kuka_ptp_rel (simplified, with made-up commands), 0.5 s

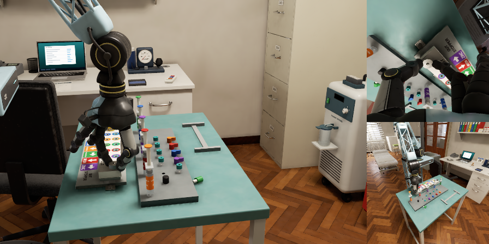R joints 69 35 32 120 -29 37 -145, 455 -359 58, -5 6 -100, -62 78 8, 20, tips 0 -23 175, 30 117 163, 0 20 177, -30 117 164. Torso joints 522. Camera 395 -1228 466, 25 91 -34, 96 -27 -1

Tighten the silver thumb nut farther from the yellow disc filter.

PTP_REL {A1 -2.74, A2 -1.25, A3 -4.60, A4 0.22, A5 6.90, A6 -2.33, A7 16.96}
GRIP(4.5)
SET_thumb({thumb_x 0.0, thumb_y -0.1, thumb_z 1.0})
SET_index({index_x 0.0, index_y -12.4, index_z 8.5})
SET_ring({ring_x 0.0, ring_y -6.4, ring_z 4.1})
